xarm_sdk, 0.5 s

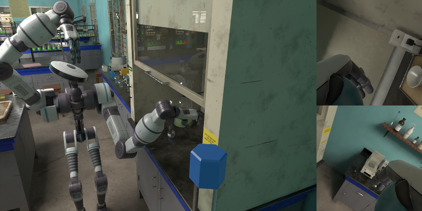R 509 9 705, 0 0 -100, 100 0 0, 119, tips 21 -14 152, 30 130 154, 6 130 155. L 698 616 298, -43 48 -77, -34 -87 -35, 43, tips 22 -25 154, 30 -89 155, 6 -89 154. Camera 1796 -61 918, -86 35 -37, 38 92 0
right.set_servo_cartesian([508.5, 9.0, 704.8, -180.0, 0.0, 90.0])
right.set_gripper_position(850)
right.move_thumb(21.3, -13.5, 151.9)
right.move_index(30.0, 129.6, 153.6)
right.move_middle(5.7, 130.2, 154.5)
left.set_servo_cartesian([697.7, 615.9, 298.0, -155.3, 32.6, -7.6])
left.set_gripper_position(309)
left.move_thumb(21.7, -25.3, 153.6)
left.move_index(30.1, -89.1, 155.0)
left.move_middle(5.6, -88.8, 154.5)

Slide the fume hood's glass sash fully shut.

right.set_servo_cartesian([508.4, 9.8, 704.7, -180.0, 0.0, 90.0])
left.set_servo_cartesian([662.8, 520.0, 369.7, -139.4, 36.4, 2.1])
left.set_gripper_position(271)
left.move_thumb(21.5, -27.5, 153.4)
left.move_index(29.1, -87.1, 154.9)
left.move_middle(5.7, -86.7, 154.4)
